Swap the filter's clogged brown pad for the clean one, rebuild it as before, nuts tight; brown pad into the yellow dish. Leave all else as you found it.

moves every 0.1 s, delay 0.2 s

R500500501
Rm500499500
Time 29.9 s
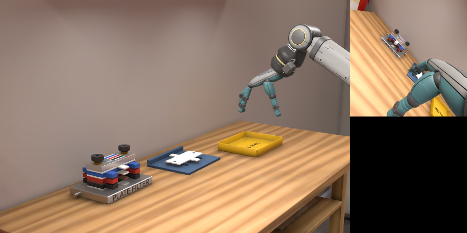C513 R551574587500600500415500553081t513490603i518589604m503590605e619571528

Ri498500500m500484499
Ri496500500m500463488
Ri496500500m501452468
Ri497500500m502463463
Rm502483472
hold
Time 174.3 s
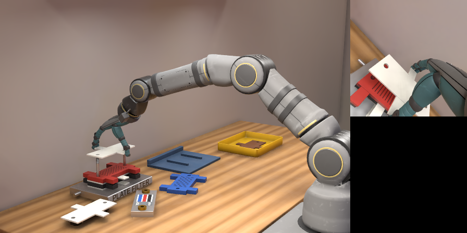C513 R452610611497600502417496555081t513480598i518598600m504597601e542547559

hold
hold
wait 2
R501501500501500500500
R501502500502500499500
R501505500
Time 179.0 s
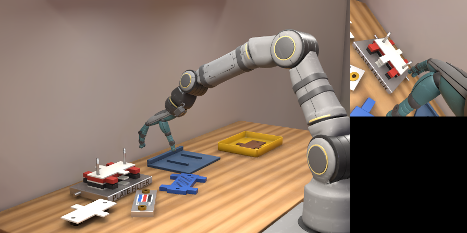C513 R489608617499600501407498537081t513490603i517585605m504584605e569533561

R532545506499495499500t500504502i500495501m500495500
R520544503499497499500t500504501i500499500m500499500
R511537501
R505525500i500502499
Rt500502501i500499500m500499500
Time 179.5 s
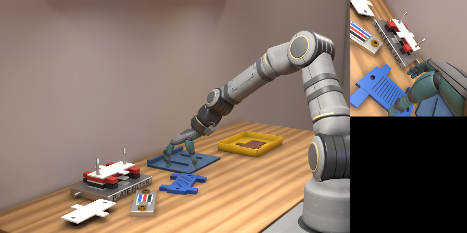C513 R502624619500600500405500530073t513495605i517580606m504581605e577536569

Rt500499499i500501500m500501500
Rt500501500i500499500m500499500
Rt500505501i500496501m500498500
Rt500499500i501500500m499500500
R500500501t500500499i500499500m500498500
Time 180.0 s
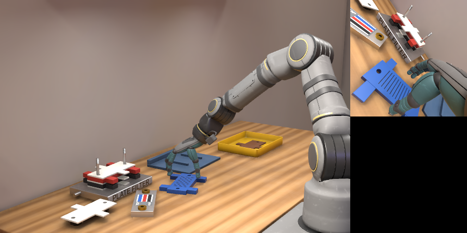C513 R503627619500600500405500530070t513498605i517580606m504581605e577537570

R500503501t500501499i500499499m500498500
R500507501
R500512500t500503500i500499500m500498500
R500516500t500513501i500492501m500495500
R500516500t500501500i500501500m500499500
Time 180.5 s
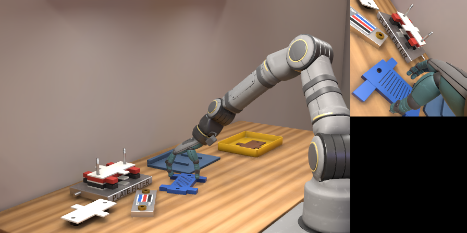C513 R503629619500600500405500530065t513500605i518578605m503578605e577538571

R500513500i500501500m500501500
Rt500494499
hold
R500501500
Rt500503500i500499500m500497500
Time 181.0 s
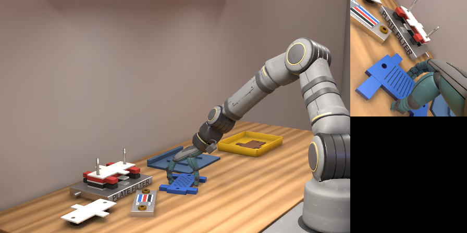C513 R503634619500600500405500530064t513501604i518578606m503578605e577540574

Rt500506500i500497500m500495500
hold
Rt500505500i500497500m500495500
Rt500505500i500497500m500495500
Rt500505500i500497500m500495500
Rt500499500i500496500m500501500
Rt500501500i500501500m500499500
Rt501514499i500494499m500496499
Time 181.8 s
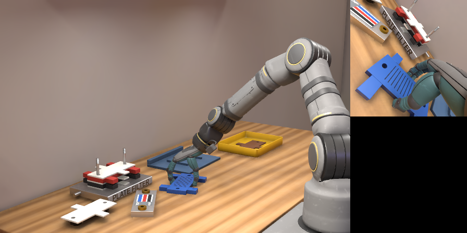C513 R503634619500600500405500530054t513506604i518572606m503573605e577540574

Rt502528496i500486499m500491499
Rt503536492i499478497m500487498
Rt502534492
Rt502534490i499476496m500485497
hold
hold
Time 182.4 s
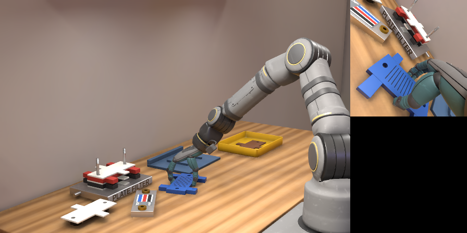C513 R503634619500600500405500530050t513510605i517572605m503572605e577540574

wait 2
R500494500
R498486500
R491473499500501500500
R481463497500503500500
R469457495500505500500
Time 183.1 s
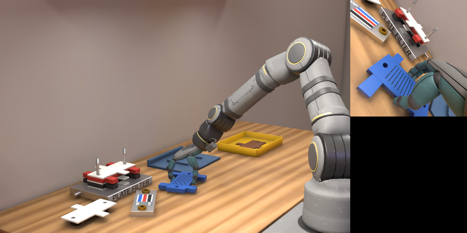C513 R502631619500600500405500531050t513510604i517572605m503572605e577539572

R458456493500507500500
R448458492500508500500
R441460491500509500500t501534491
R437463490500510500500
R435466490500510500500
